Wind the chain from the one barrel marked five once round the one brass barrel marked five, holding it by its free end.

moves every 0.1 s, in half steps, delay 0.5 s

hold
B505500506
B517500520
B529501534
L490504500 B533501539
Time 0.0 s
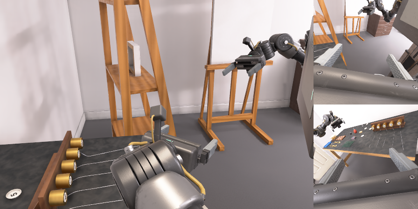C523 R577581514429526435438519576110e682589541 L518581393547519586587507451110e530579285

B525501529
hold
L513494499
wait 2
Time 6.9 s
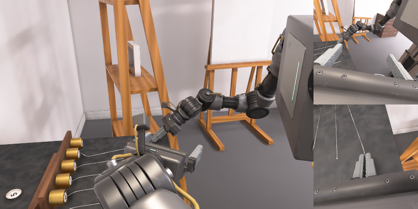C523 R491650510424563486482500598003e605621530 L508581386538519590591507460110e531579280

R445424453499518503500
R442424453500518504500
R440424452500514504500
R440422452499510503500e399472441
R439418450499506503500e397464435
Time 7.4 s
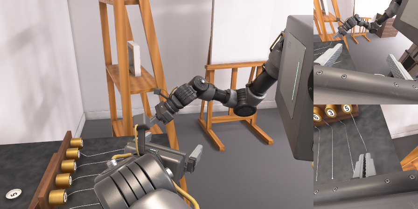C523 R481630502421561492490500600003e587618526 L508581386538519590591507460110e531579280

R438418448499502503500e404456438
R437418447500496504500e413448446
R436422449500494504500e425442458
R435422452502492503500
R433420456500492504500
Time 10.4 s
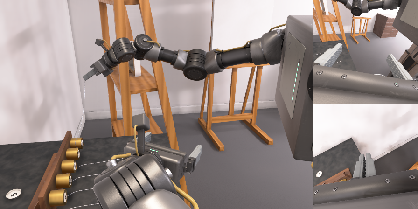C523 R426589529420556521526500597003e544579527 L508581386538519590591507460110e531579280

R536592447498492497500e535546493
R526582429500488496500e523540484
R515570415500486496500
R509558400499484498500
R508550394499482498500
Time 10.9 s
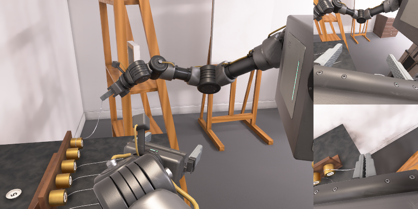C523 R440614525422559521527500596003e557596530 L508581385538519590591507460110e531579280

R504540391499482498500
R498536390499484498500
R493534388499486498500e480516447
R491532389499488498500e476514440
R485532391500492500500e472508435
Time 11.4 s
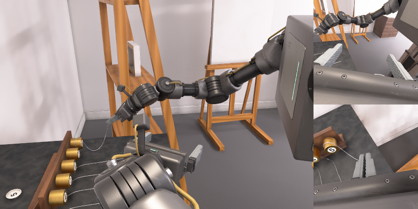C523 R446633504422561512515500599003e560604524 L508581386538519590591507460110e531579280

R481532395500496500500e465502432
R478530402e462498427
R475528410e465494423
R475526425500502500500e468490426
R476524435500504500500e472488428
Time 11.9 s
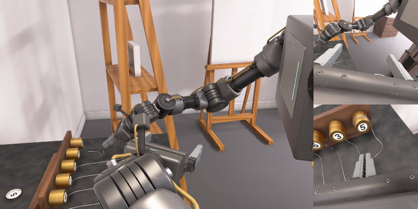C523 R445642476422563502502501600003e555607510 L508581386538519590591507460110e531579280

R479522448500506500500e475488433
R483518459500508500500
R486516469
R490510476500506500500
R495506487
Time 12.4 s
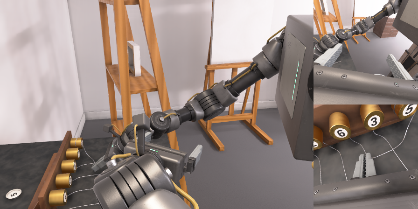C523 R439650453422563502502501600003e546605491 L508581385538519590591507460110e531579280

hold
hold
hold
hold
hold
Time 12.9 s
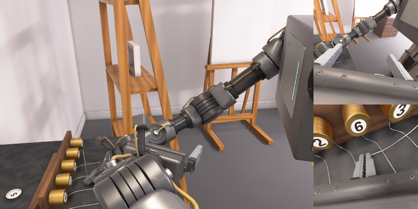C523 R435654443423563506508501600003e543602479 L508581385538519590591507460110e531579280

R500500500500500500511
hold
hold
R500498500
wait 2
R504490500
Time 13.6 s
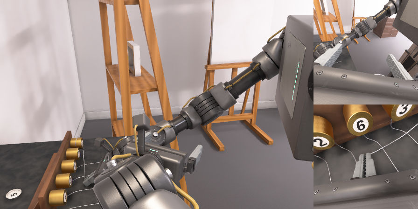C523 R435654443423563506508500600003e543602479 L508581385538519590591507460110e531579280

R510470501
R521448504
R535430508500498500500
R550424510502494499500
R562426510501492497500
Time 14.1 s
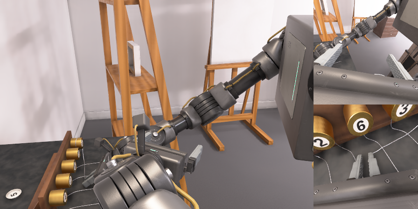C523 R435654443423563506508500600014e543603479 L508581385538519590591507460110e531579280

R572432512500490496500e543536542
R579440512499486494500
R575452514501486495500
R558468512501490495500
R537484508501492497500
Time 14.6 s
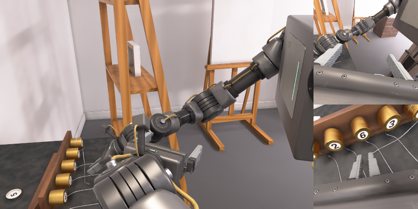C523 R443639445423563504505500600014e547606493 L508581385538519590591507460110e531579280

R517496502
hold
hold
R500500500
hold
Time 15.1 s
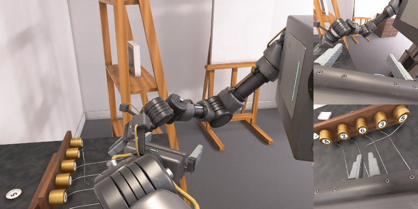C523 R461626448425566496495500600014e559616495 L508581386538519590591507460110e531579280

hold
hold
hold
hold
hold
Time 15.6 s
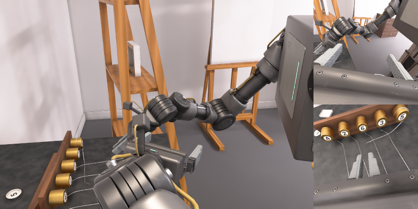C523 R462626448425566496494500600014e559616495 L508581386538519590591507460110e531579280

hold
hold
hold
hold
hold
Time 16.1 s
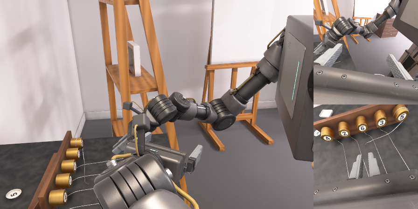C523 R462626448425566496494500600014e559616495 L508581386538519590591507460110e531579280

hold
hold
hold
hold
hold
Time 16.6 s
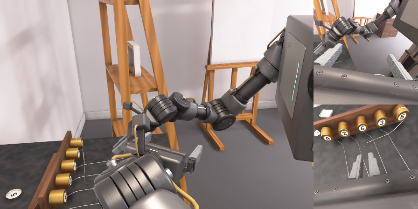C523 R462626448425566496494500600014e559616495 L508581386538519590591507460110e531579280

hold
